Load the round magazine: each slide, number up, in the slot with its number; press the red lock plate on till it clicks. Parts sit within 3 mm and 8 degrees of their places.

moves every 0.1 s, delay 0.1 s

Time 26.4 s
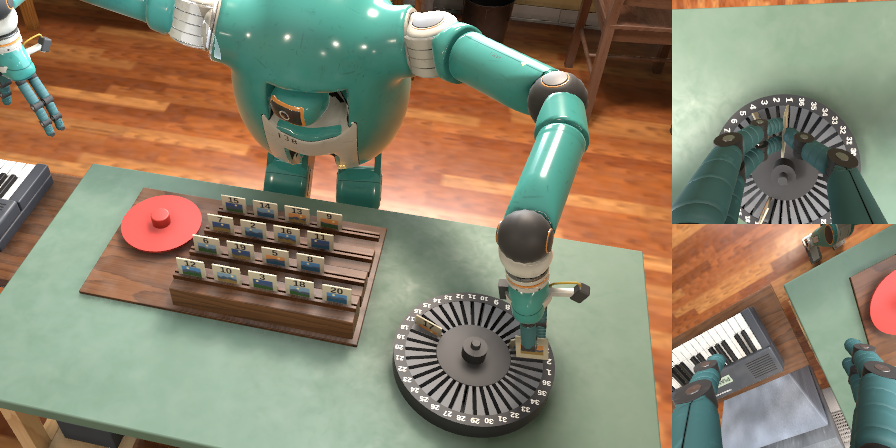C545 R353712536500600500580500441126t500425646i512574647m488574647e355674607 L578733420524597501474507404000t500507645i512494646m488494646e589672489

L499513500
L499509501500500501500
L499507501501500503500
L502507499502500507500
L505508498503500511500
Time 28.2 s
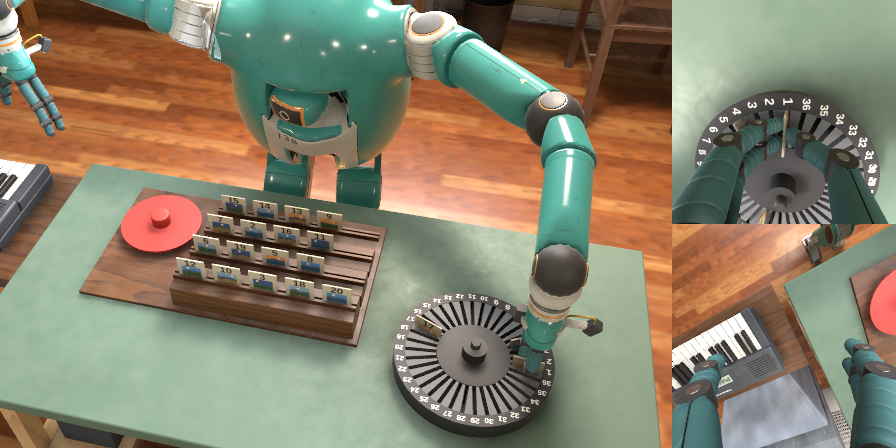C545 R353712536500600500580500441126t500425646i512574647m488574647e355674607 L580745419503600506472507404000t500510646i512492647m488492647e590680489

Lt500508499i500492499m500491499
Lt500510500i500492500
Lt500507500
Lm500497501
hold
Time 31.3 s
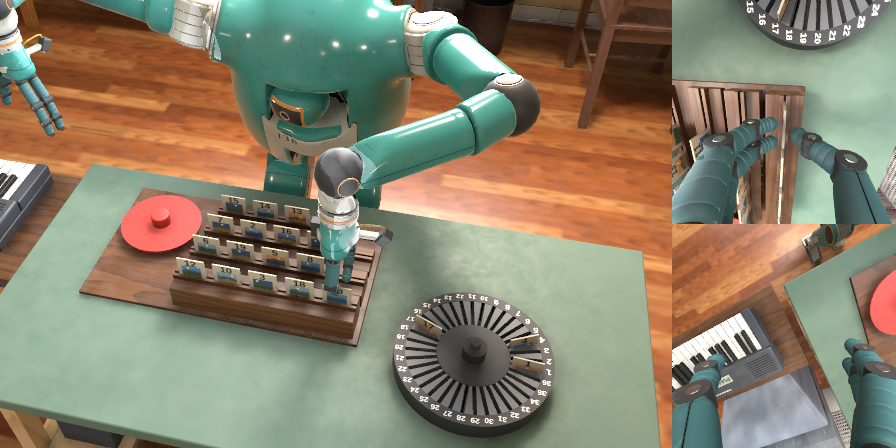C545 R353712536500600500580500441126t500425646i512574647m488574647e355674607 L503729446500600500477500403012t500515646i512485647m488487647e568667481

L500508500t500494500i500506500m500506500
Lt500494500i500506500m500506500
Lt500494499i500506499m500506499
L500498500t500493496i500505497m500506497
L500492500t500481489i500514492m500515492
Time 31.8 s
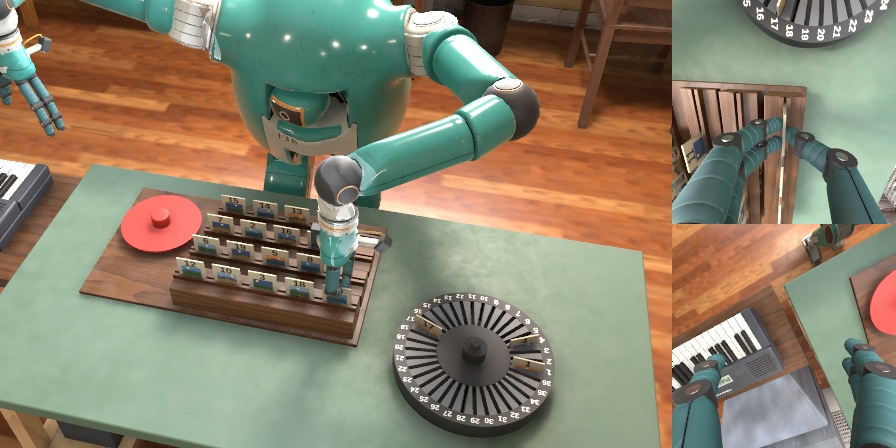C545 R353712536500600500580500441126t500425646i512574647m488574647e355674607 L503732446500600500477500403000t500509646i512492647m488492648e568669481

L502487499t500471480i500523487m500524486e501491502
L511487494500499502500t500469479i500524486m500525485e509492505
L522490489502498504500m500525485
L538495481504496506500
L550498475505495508500t500471480i500524487
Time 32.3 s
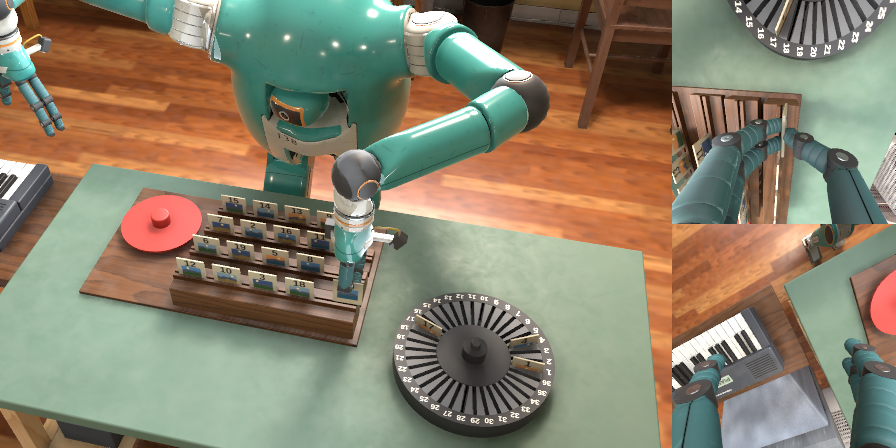C545 R353712536500600500580500441126t500425646i512574647m488574647e355674607 L509726442496600501479501402000t500507644i512493646m488493646e572667483

L556501473505495509500
L555502473504495508500
L546504478503496507500
L534507484503497505500
L520508490502498503500
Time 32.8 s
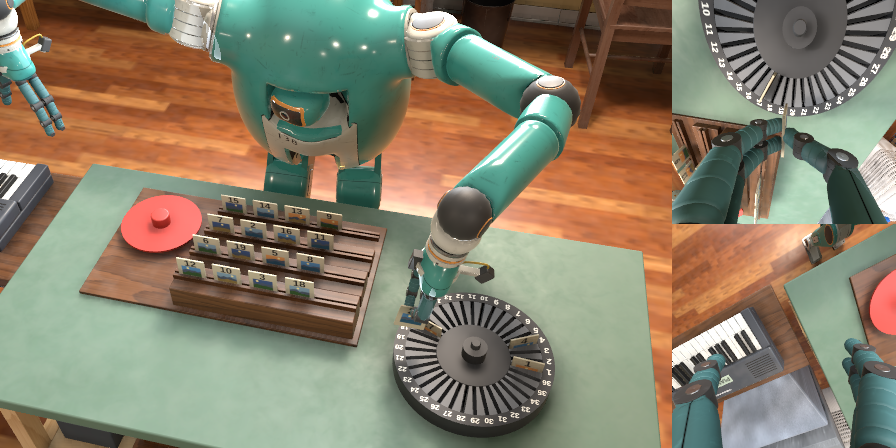C545 R353712536500600500580500441126t500425646i512574647m488574647e355674607 L537728429480598509488507401000t500507644i512493646m488493646e587673488

L508508495
L502505498
hold
hold
hold
hold
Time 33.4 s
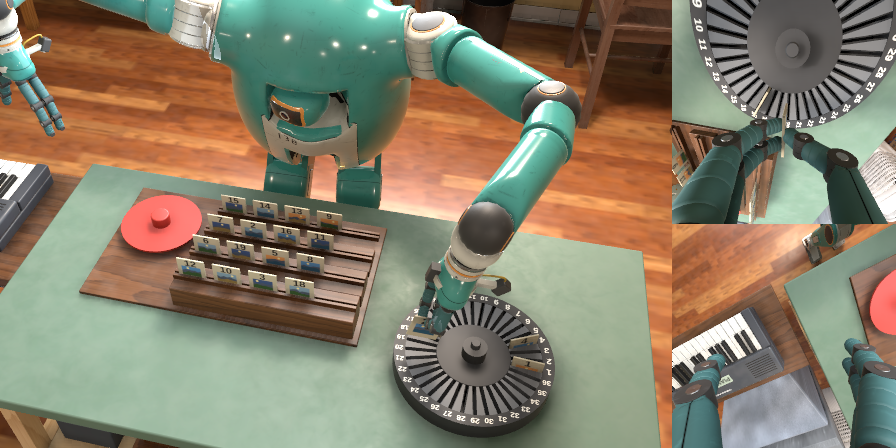C545 R353712536500600500580500441126t500425646i512574647m488574647e355674607 L539730427479597509488507401000t500507644i512493646m488493646e587674488

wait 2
L500509500498501501500
L500518500497502501500
L501519500
L501514499
L501510499499500499500
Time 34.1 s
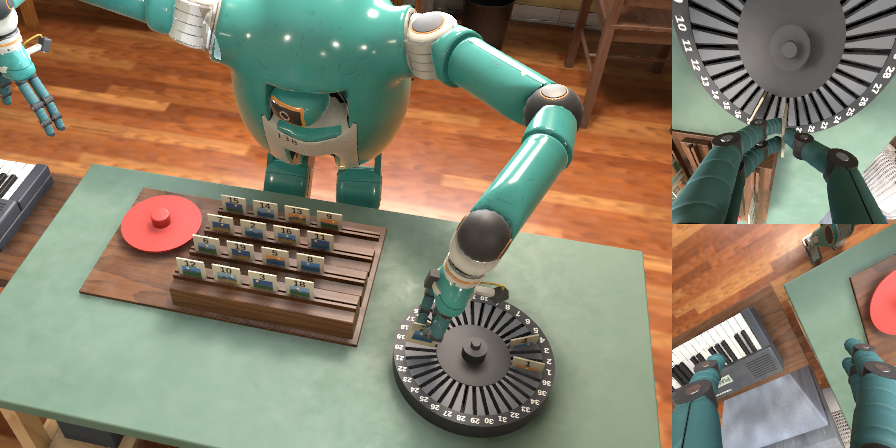C545 R353712536500600500580500441126t500425646i512574647m488574647e355674607 L539735427478597507486504401000t500507644i512493646m488493646e589677488

L502507500499500497500
L499506500499500493500e493494497
L494507501499500489500e487493494
L493510501498500487500
L493513501498500487500
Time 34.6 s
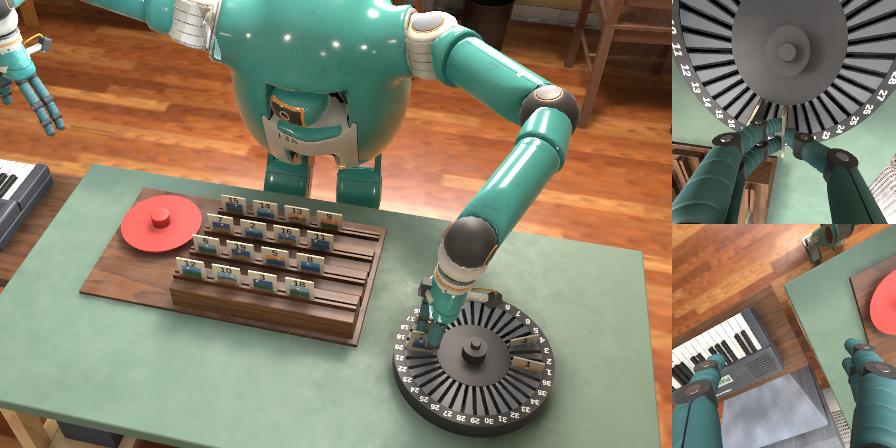C545 R353712536500600500580500440126t500425646i512574647m488574647e355674607 L539740427490599505487504401000t500507644i512493646m488493646e584676486

L495511500499500492500
L498509500500500496500
L500506500
hold
hold
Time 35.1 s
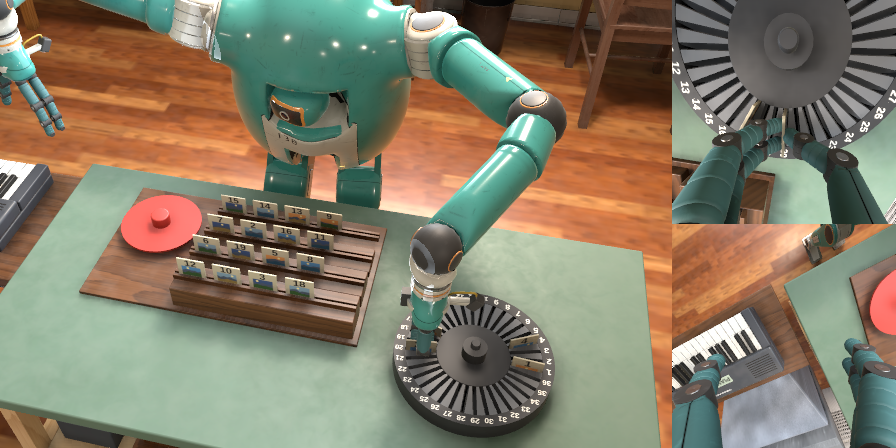C545 R353712536500600500580500441126t500425646i512574647m488574647e355674607 L537745427501600504488504401000t500507644i512493646m488493646e581677484

hold
Lt500484492i500513495m500514494
Lt500499500i500501500m500501500
Lt500502500i500499500m500499500
L500500500t500503500i500498500m500498500
Lt500503499i500497499m500497499
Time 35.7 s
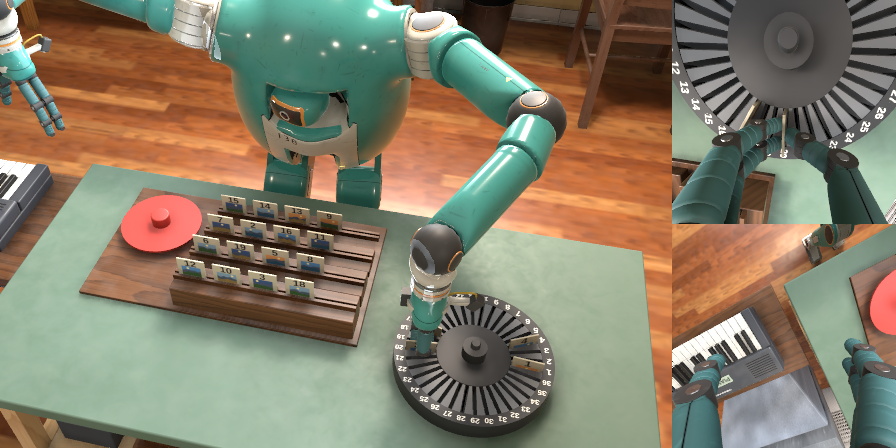C545 R353712536500600500580500441126t500425646i512574647m488574647e355674607 L537745427501600504488504401000t500509645i512491647m488492647e581677484

Lt500508500i500492500m500491500
Lt500509500i500492500
Lt500507500
Lt500503500
Lt500501501
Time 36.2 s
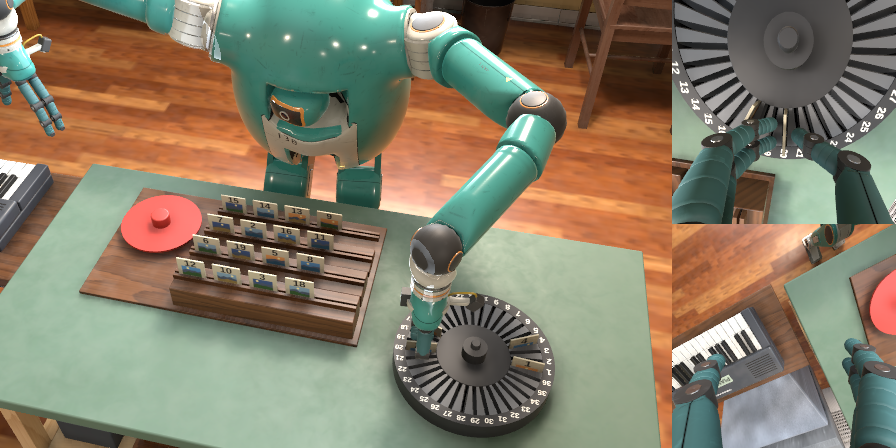C545 R353712536500600500580500441126t500425646i512574647m488574647e355674607 L537745427501600504488504401017t500518645i512484646m488484647e581677484

L500494501
L499484502
L494477511
L486477527499501501500
L478482543499502501500
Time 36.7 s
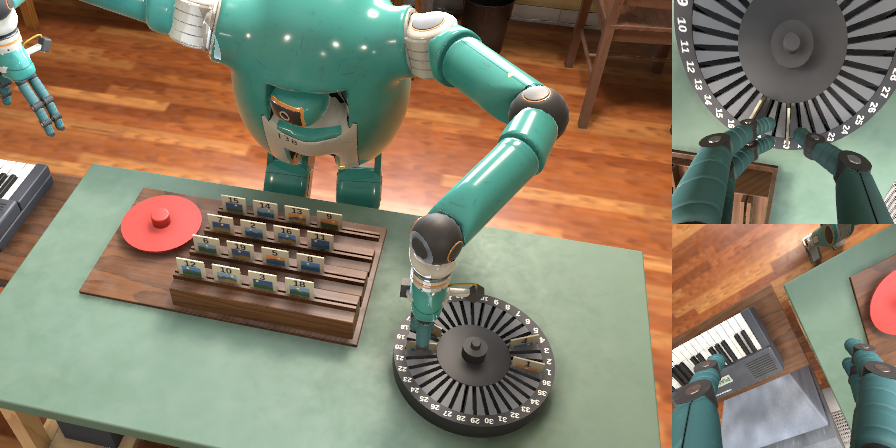C545 R353712535500600500580500440126t500425646i512574647m488574647e355674607 L535738431500600504487504401019t500519646i512483646m488483647e584672486

L473491554500502500500
L471497557500503500500
L470500558e505492505
L470500559500502501500e499491502
L470500560500503501500e493490499
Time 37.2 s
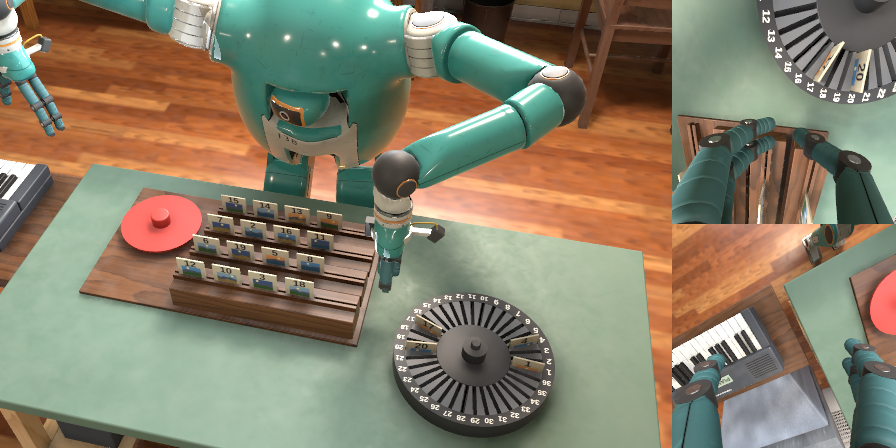C545 R353712535500600500580500440126t500425646i512574647m488574647e355674607 L521735460500600501483501401019t500519646i512483646m488483647e588667490

L469500560500503500500e487494494
L469499560500502500500e480494491
L470500558500502501500e474492490
L472501555500502501500
L478503544500502501500
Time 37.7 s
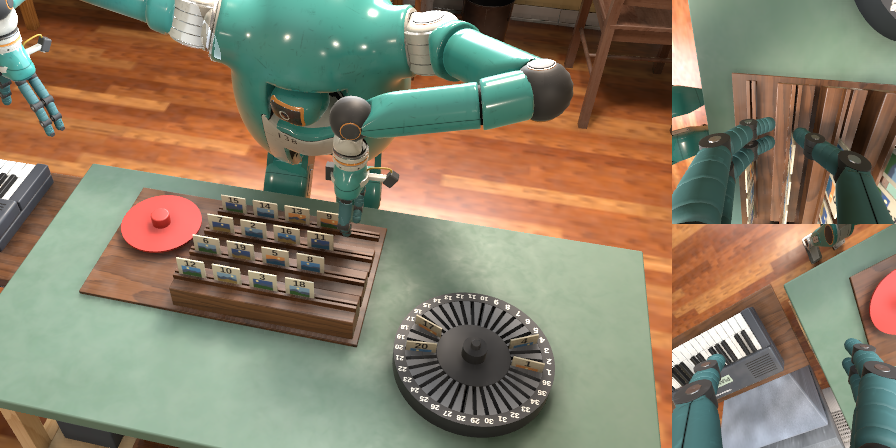C545 R353712535500600500580500441126t500425646i512574647m488574647e355674607 L505735491500600499478499402019t500519646i512483646m488483647e576663485

L486506528
L493507514
L497504505
hold
L500500500
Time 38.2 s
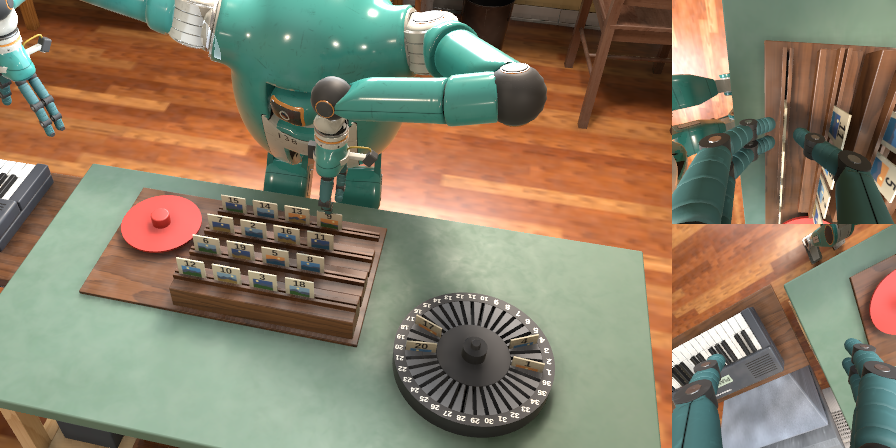C545 R353712536500600500580500441126t500425646i512574647m488574647e355674607 L499737502499600499477499403019t500519646i512483646m488483647e570663483

hold
hold
L499509499500500499500t500494500i500504500m500505500
L498517499
L499518499t500494500i500504500m500506500
L500514499t500494500i500505500m500506500
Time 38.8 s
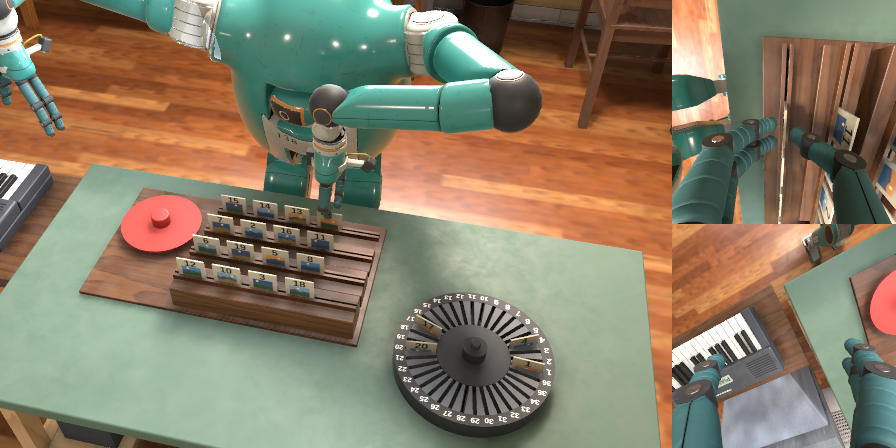C545 R353712536500600500580500440126t500425646i512574647m488574647e355674607 L499742502500600499477499403011t500514646i512485646m488486647e569666482

L500507500t500494500i500505500m500506500
Lt500494500m500506500
L500500500t500495500i500505500m500506500
L500498500t500499499i500505500m500501499
L501489499t500500499i500505500
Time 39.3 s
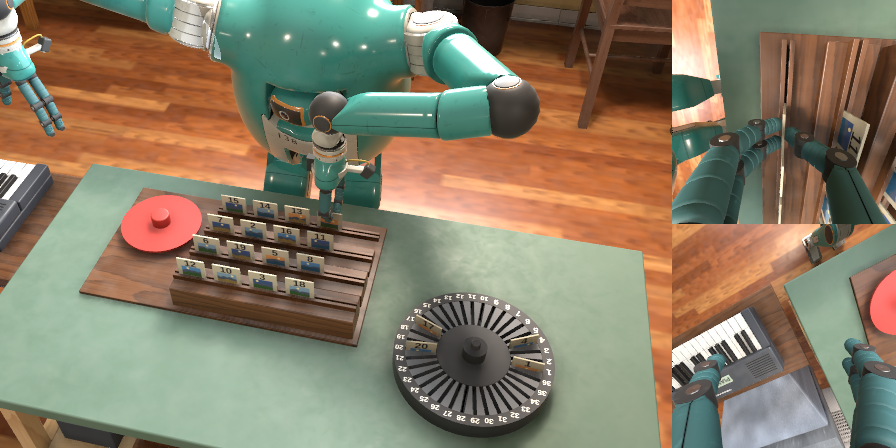C545 R353712536500600500580500441126t500425646i512574647m488574647e355674607 L499744502500600499477499403000t500509647i512491647m488492648e568668481

L504479497500498500500t500485493i500508496m500512495
L516472486501491501500t500473485i500516491m500521490
L531471474501483502500t500465477i500523486m500528485e547486523
L543477465501477504500i500524485e559491532
L549486462501474504500t500468478m500528484e558498536
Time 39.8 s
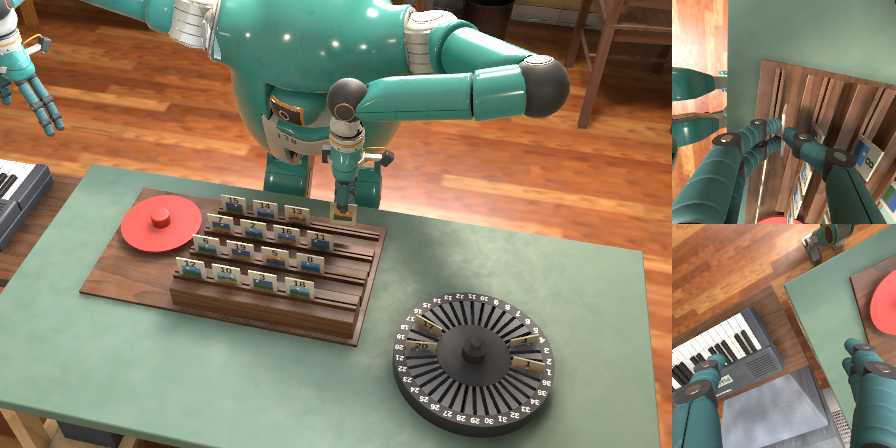C545 R353712535500600500580500441126t500425646i512574647m488574647e355674607 L508732494497600500494500400000t500506645i512492646m488493647e580662487

L551493460501473504500t500469478e552504537
L550496460501473505500i500524486e544505537
L551498460500473505500
L551499460499473504500
L550500461498473504500
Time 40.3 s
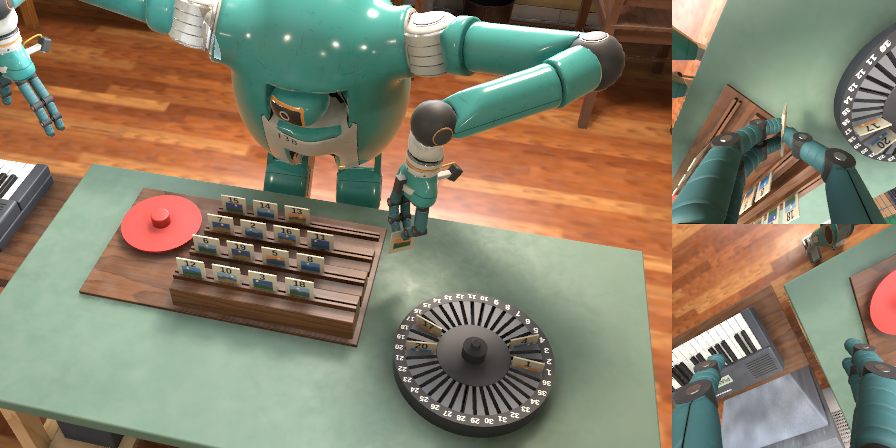C545 R353712536500600500580500441126t500425646i512574647m488574647e355674607 L538729471487599497548504412000t500506645i512492646m488493647e609664510

L550501461498473504500
L550500461498473504500
L548500462497474504500
L542500468497477503500
L533501475497482502500
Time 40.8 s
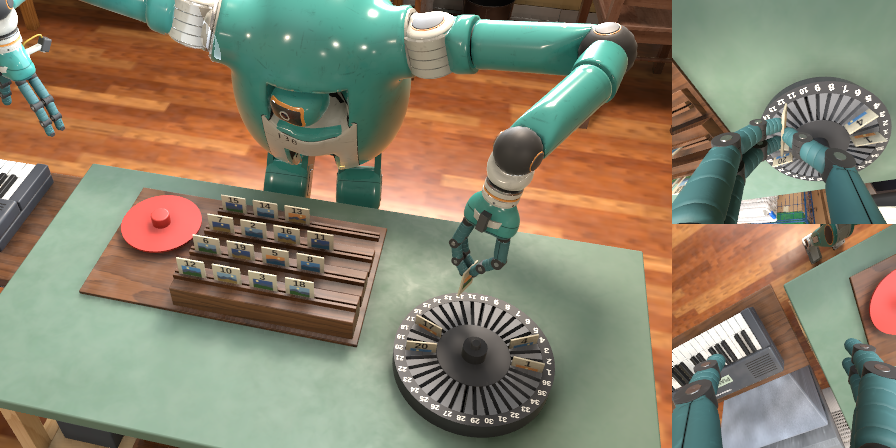C545 R353712536500600500580500441126t500425646i512574647m488574647e355674607 L563729451483598486583507444000t500506645i512492646m488493647e616666520

L520502484498489501500
L510504491499494500500
L504503496
hold
hold
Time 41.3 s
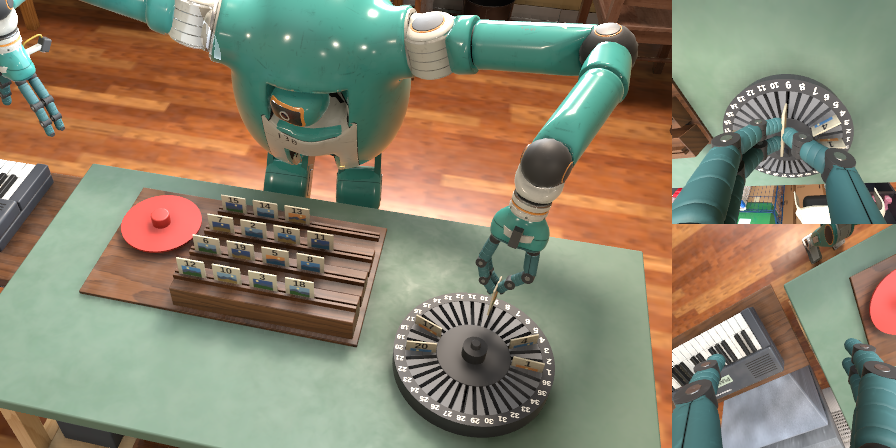C545 R353712535500600500580500440126t500425646i512574647m488574647e355674607 L569730446484597483588507454000t500506645i512492646m488493647e616667520

hold
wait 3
L501501502499499499500
L501504504499498498500
L501510503500499498500
L500515500
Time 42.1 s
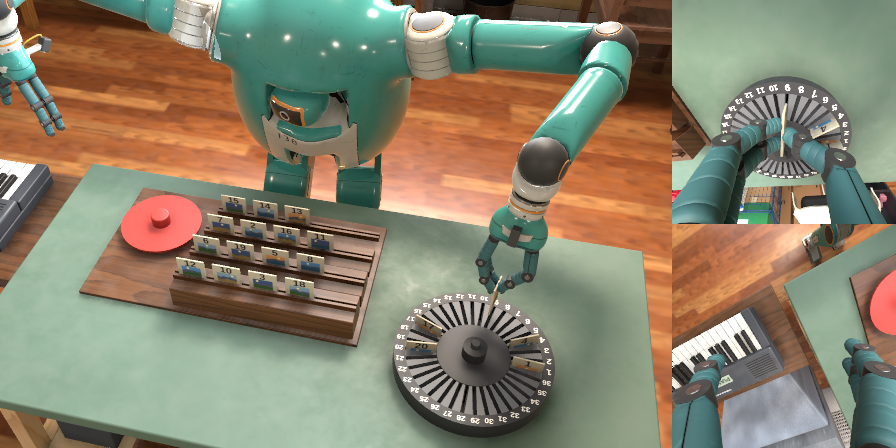C545 R353712536500600500580500441126t500425646i512574647m488574647e355674607 L570732447486597481589504455000t500506645i512492646m488493647e617667520

L500516500
L500513501
L500509502
L501507502502500499500e497498496
L500507498507500497500
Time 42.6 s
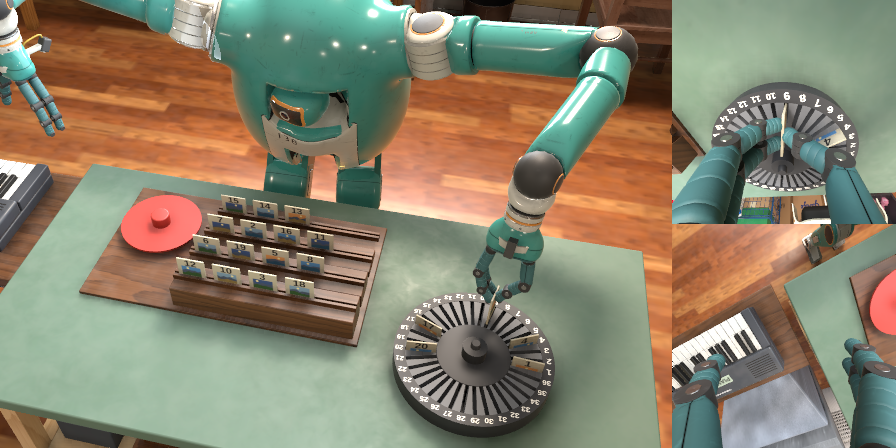C545 R353712536500600500580500441126t500425646i512574647m488574647e355674607 L570738447487597482589504455000t500506645i512492646m488493647e617668520

L497508495511500495500
L496511494512500494500t500470479i500525485
L497513494511500494500
L498512497507500496500
L499509499503500498500
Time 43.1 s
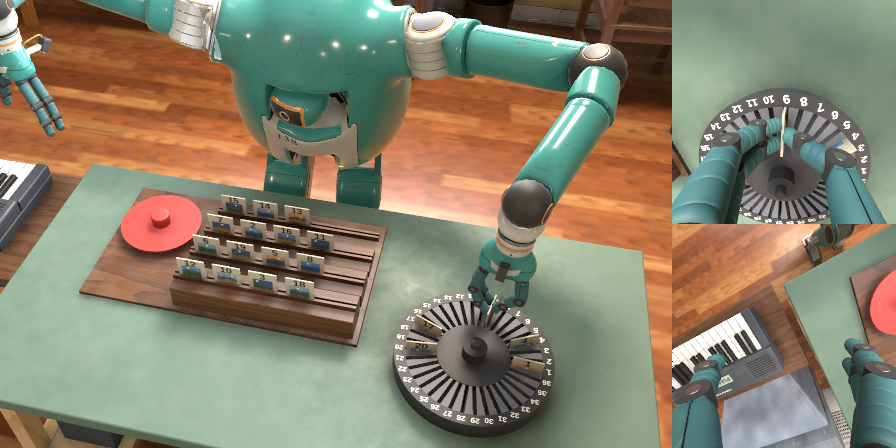C545 R353712535500600501580500440126t500425646i512574647m488574647e355674607 L568744445495600501589505456000t500506645i512492646m488493647e608670507

L500505500
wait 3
Lt500483491i500513494m500515493
Lt500499500i500501500m500501500
Lt500501500i500499500m500499500
Lt500502500i500497500m500497500
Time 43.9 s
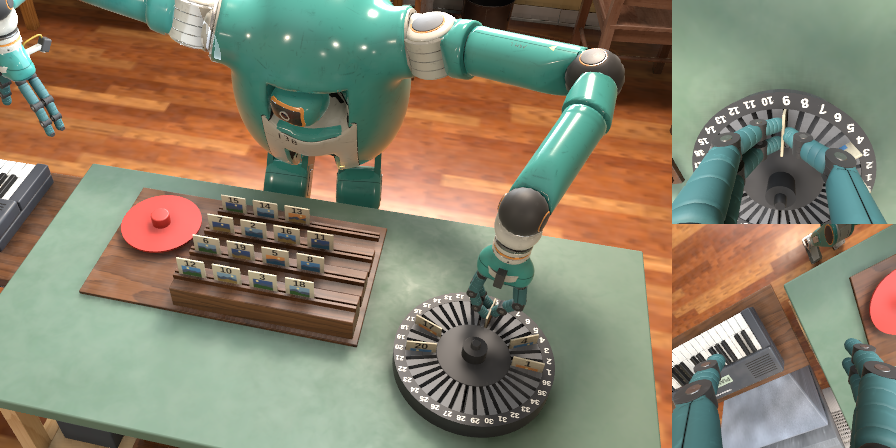C545 R353712536500600500580500441126t500425646i512574647m488574647e355674607 L568745445496600502589504456000t500507646i512491646m488492647e608671506

Lt500503499i500496499m500497499
Lt500508499i500492499m500492499
Lt500511499i500492500m500492499
Lt500508500i500495501m500494500
hold
hold
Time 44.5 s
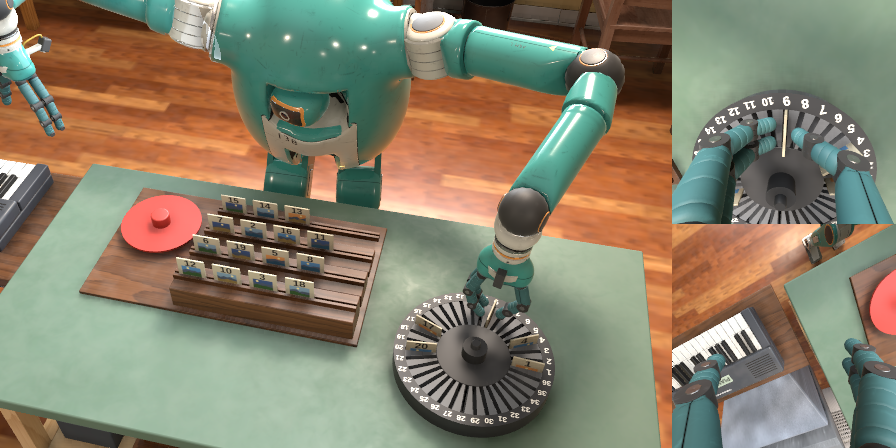C545 R353712536500600500580500441126t500425646i512574647m488574647e355674607 L568745445496600502590504456018t500518645i512483646m488483646e608671506

L500494500
L498485500
L488478506500506500500
L471475515500515499500
L457479523500523499500
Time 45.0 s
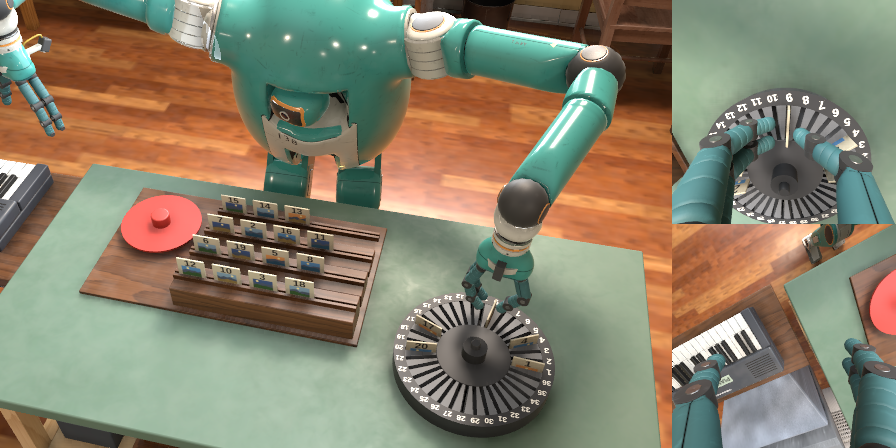C545 R353712535500600500580500441126t500425646i512574647m488574647e355674607 L566740446496600502588504453019t500519645i512483647m488483646e608669507

L447486527500527499500e488490490
L443492530500529500500
L441496531500530500500
L442499531500530500500
L442499531499530500500
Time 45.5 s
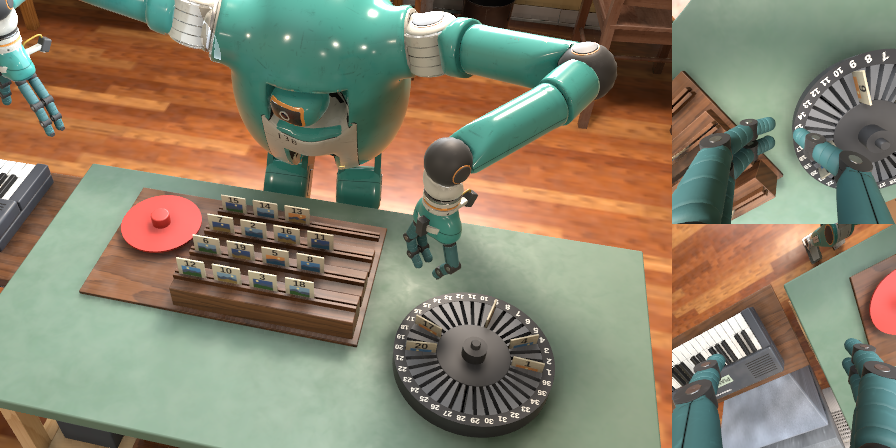C545 R353712536500600500580500441126t500425646i512574647m488574647e355674607 L536733462499600502550502414019t500519645i512483647m488483646e598665498

L442500531499530500500
L442500531499530500500e459495475
L444500530500529501500
L448500529500527501500
L457501523499522501500
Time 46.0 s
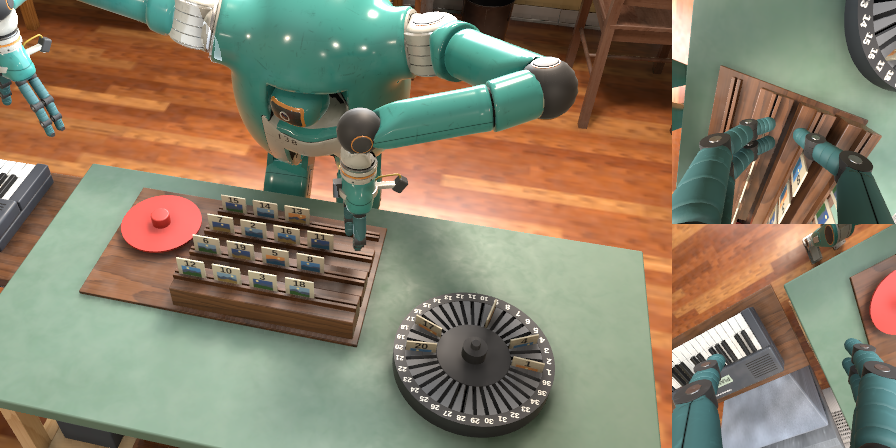C545 R353712536500600501580500441126t500425646i512574647m488574647e355675607 L508733477501600500502500400019t500519645i512483647m488483646e581664487

L472503515499515500500
L485503508500508501500
hold
hold
L500500500
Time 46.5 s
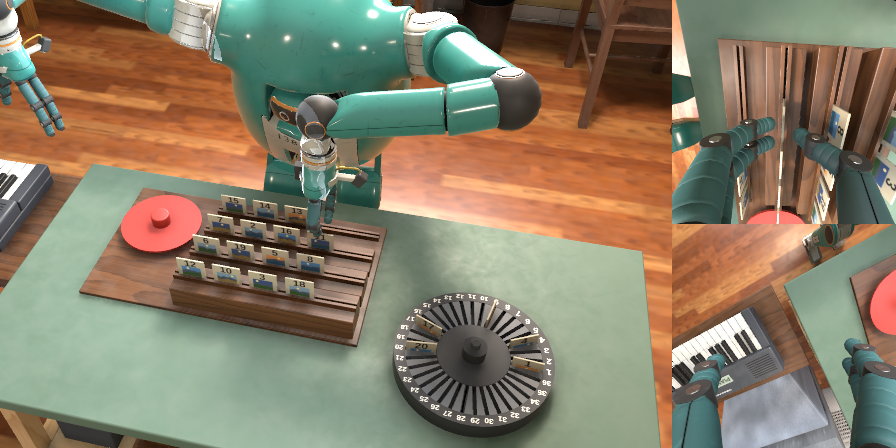C545 R353712535500600500580500441126t500425646i512574647m488574647e355675607 L495734484500600499478499403019t500519645i512483647m488483646e568665482

hold
hold
hold
L501508501500501499500t500497500i500504500m500504500
L501515501t500496500i500505500m500505500
L501516501t500496500i500505500
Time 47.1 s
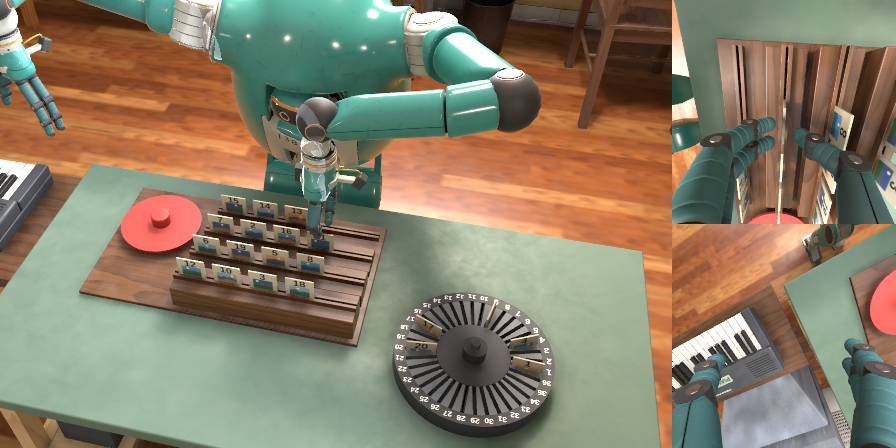C545 R353712536500600500580500441126t500425646i512574647m488574647e355675607 L495736484501600499477499403017t500518645i512484647m488484647e568665482

L500512500t500496500i500505500m500505500
L500507500t500496500i500505500m500505500
Lt500496500i500505500m500505500
Lt500496500i500505500m500505500
L500499500t500496500i500505500m500505500
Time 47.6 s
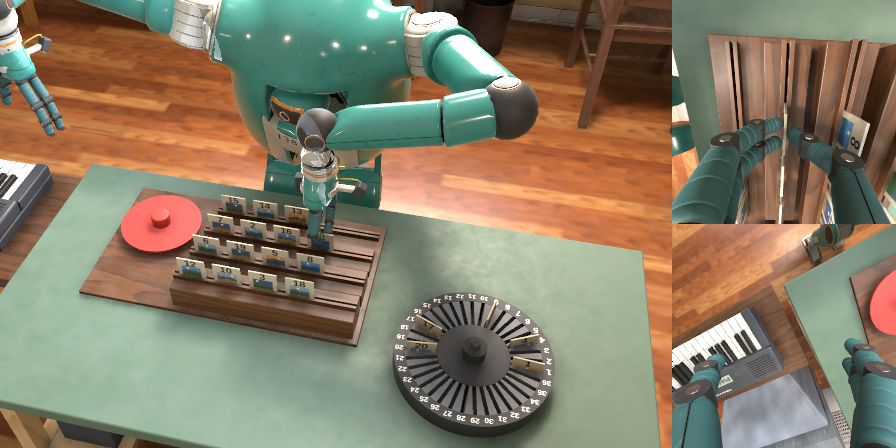C545 R353712536500600500580500441126t500425646i512574647m488574647e355675607 L495740484501600499477499403003t500512645i512491647m488491647e568668481

L501491500t500496500i500504500m500504500
L503482498500502500500t500494497i500505497m500505497e505489504
L513478492501508501500t500482490i500514492m500514492e519487509
L525480484502515502500t500472481i500523486m500522486
L535486479503521503500t500470480i500524486m500524486
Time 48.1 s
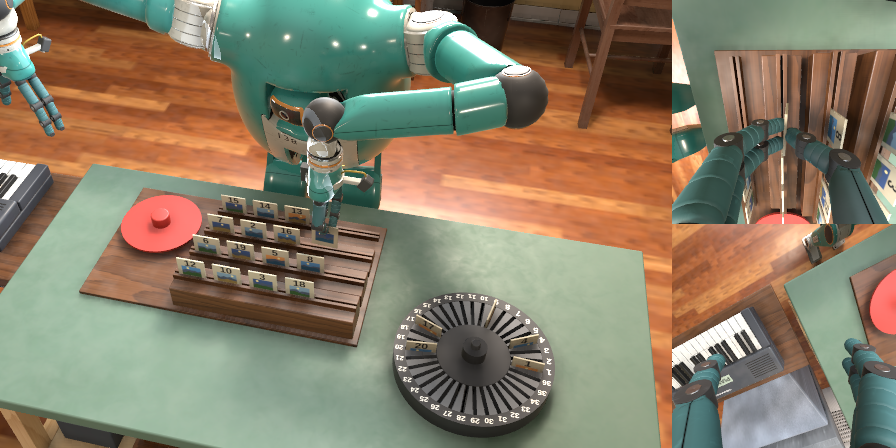C545 R353712536500600501580500441126t500425646i512574647m488574647e355674607 L499733482499600500469500405000t500509645i512494646m488494646e571665483

L539490475503525503500i500524486
L541496475503526503500
L541498475503527502500
L542499474504527502500
L541500474504527501500e519504512
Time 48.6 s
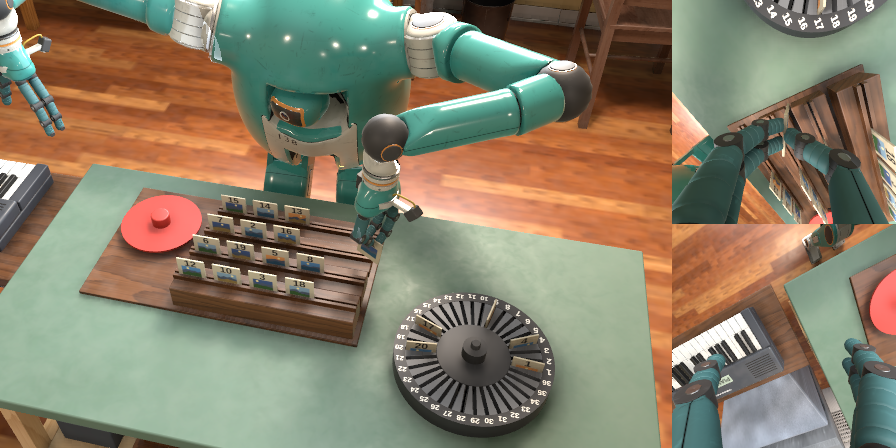C545 R353712536500600500580500441126t500425646i512574647m488574647e355675607 L520729469496600507430502429000t500508644i512494646m488494646e590668491

L541500475504527501500e514501510
L541500475504527501500
L541501475504527500500
L541501475504526499500
L540500475504526499500
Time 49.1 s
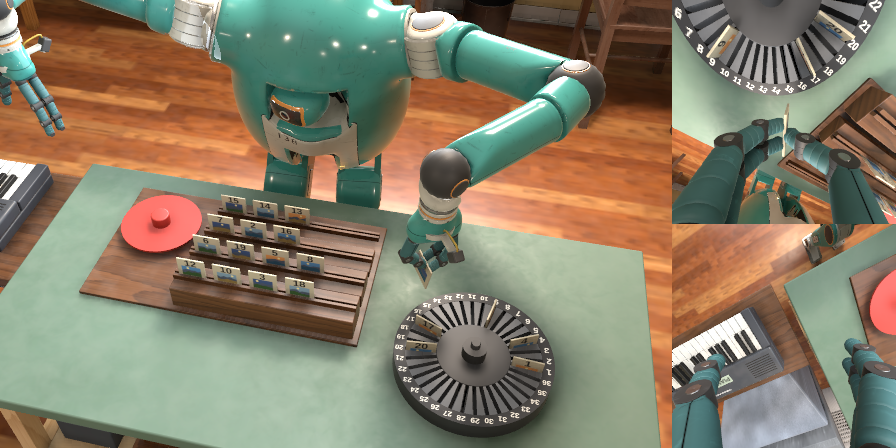C545 R353712536500600500580500441126t500425646i512574647m488574647e355674607 L545729455501598518403505476000t500508644i512494646m488494646e598671496

L539500476503526499500
L532501480503522499500
L524501485502517499500
L515503491501511499500
L509503495500506499500
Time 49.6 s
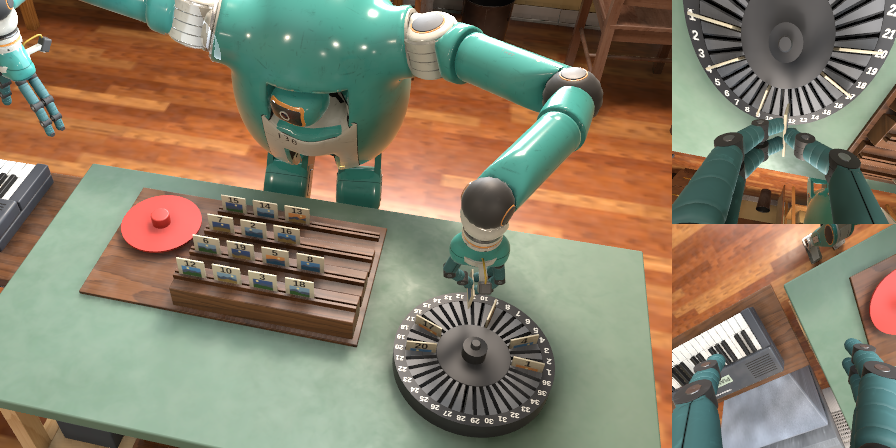C545 R353712535500600500580500441126t500425646i512574647m488574647e355674607 L560729446508597521401507510000t500508644i512494646m488494646e597673495

L503503498
hold
hold
hold
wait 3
L501508499
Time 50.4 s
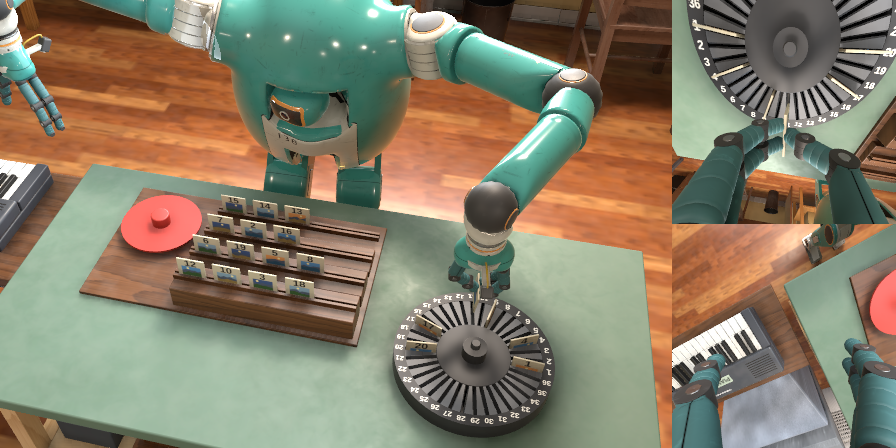C545 R353712536500600500580500441126t500425646i512574647m488574647e355674607 L561730445510597521401507513000t500508644i512494646m488494646e597673494

L502516499500500501500
L502518499
L501514499
L500509499499500500500
L499507499497499500500
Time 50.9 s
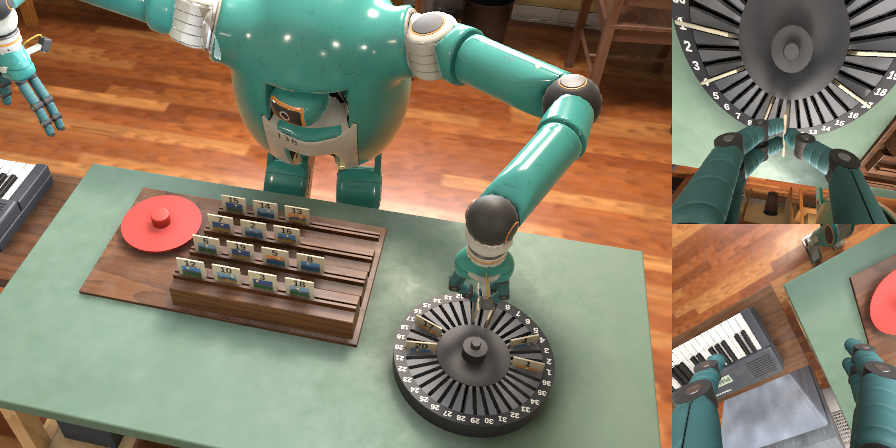C545 R353712535500600500580500441126t500425646i512574647m488574647e355674607 L561737444509597521401506513000t500508644i512494646m488494646e597676494

L500507502493499501500
L501508505489500502500
L501509507487500502500
L501511507487500501500
L500510504492500501500e512497512
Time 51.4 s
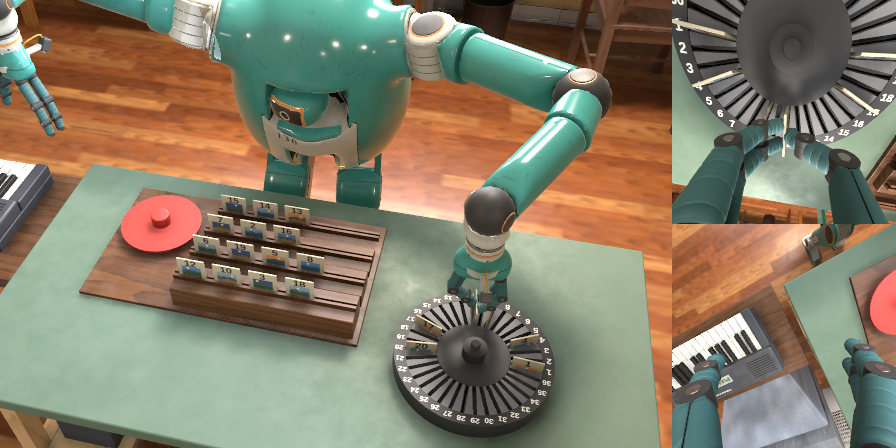C545 R353712536500600500580500441126t500425646i512574647m488574647e355674607 L562741446507600507401507511000t500508644i512494646m488494646e603676500

L500506502497500501500e504498506
L500503500e501499502
hold
hold
hold
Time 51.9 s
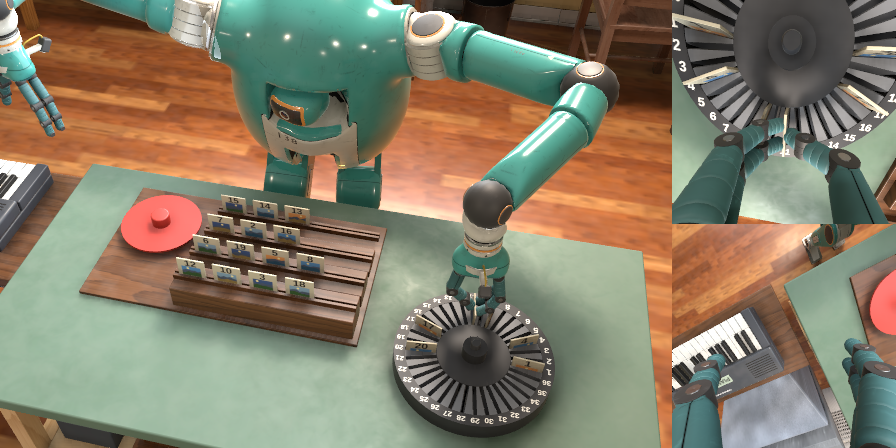C545 R353712536500600500580500441126t500425646i512574647m488574647e355674607 L562744447506600499401506511000t500508644i512494646m488494646e606675503

Lt500485492i500513494m500513494
Lt500499500i500501500m500501500
Lt500501500i500499500m500499500
Lt500502500i500497500m500497500
Lt500503499i500496499m500497499
Lt500508500i500491500m500491500
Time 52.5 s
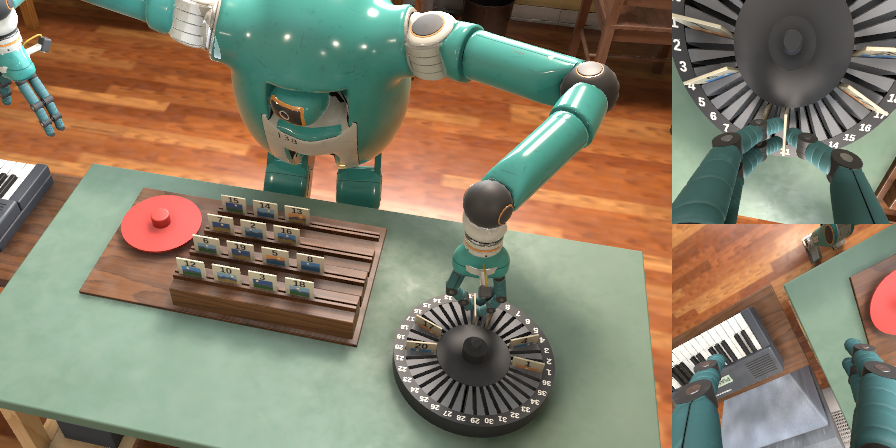C545 R353712536500600500580500441126t500425646i512574647m488574647e355674607 L562744446506600499401506511002t500511645i512492646m488492646e606675503

Lt500509500i500491500
Lt500506501
Lt500502501
Li500496501m500498500
L500495500i500496501
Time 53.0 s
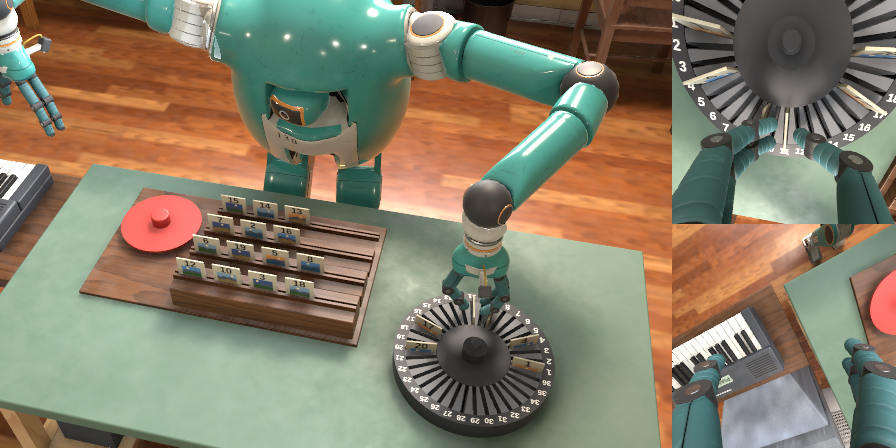C545 R353712536500600500580500441126t500425646i512574647m488574647e355674607 L561744447506600499401506511017t500519645i512485646m488483646e606675503

L499486500i500495501
L491477503500494500500i500497501
L476472507500486501500i500500501
L463474510500479501500i500501500
L455481512500474501500
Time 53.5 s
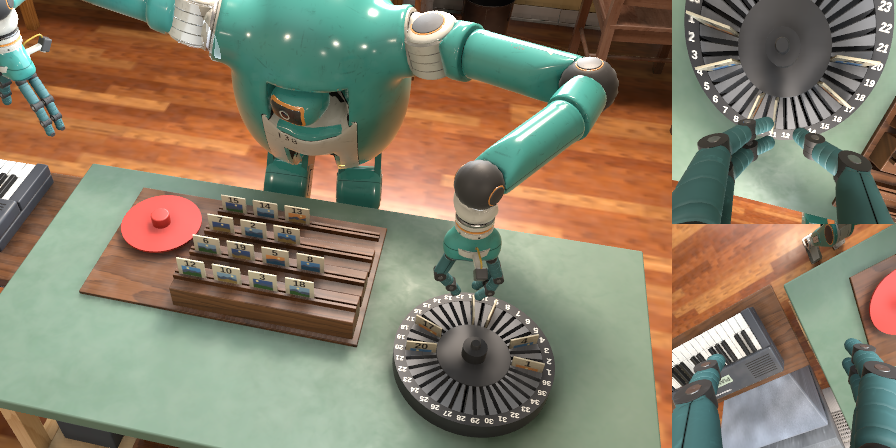C545 R353712536500600500580500441126t500425646i512574647m488574647e355674607 L555734449505600500400505497020t500518645i512481647m488482646e605672502

L453489513500472501500e480494484
L452493514500472501500e477492483
L452495514500472502500e476495483
L452496514499472502500
L453498514499472501500
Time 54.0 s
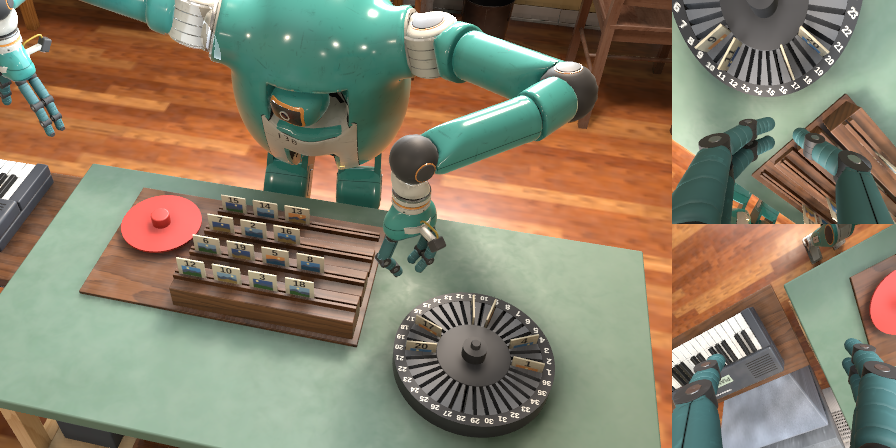C545 R353712536500600501580501441126t500425646i512574647m488574647e355674607 L529729456503600501415503448019t500518645i512482647m488482646e593669493

L453498514499472501500
L453500514500472502500
L452500514499471502500
L454501513499472501500
L458501512499475501500e465494489
